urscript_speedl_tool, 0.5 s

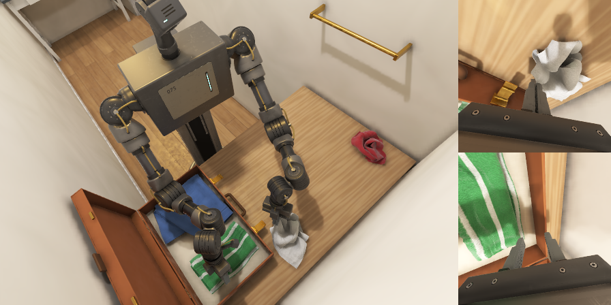R -165 1007 44, 10 90 -43, 67 -38 -64, 40. L 48 1074 251, -8 93 -36, 90 -9 -42, 2. Base. Camera 1927, -12 87 48, 99 14 0

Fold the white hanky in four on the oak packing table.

speedl(in_tool([0.000, 0.000, 0.000, 0.00, 0.00, 0.00]), a=5) # right
rq_move(161) # right
speedl(in_tool([0.081, -0.053, -0.039, -0.12, -0.24, 0.16]), a=5) # left
rq_move(255) # left
set_base([0.000, 0.000, 0.000])
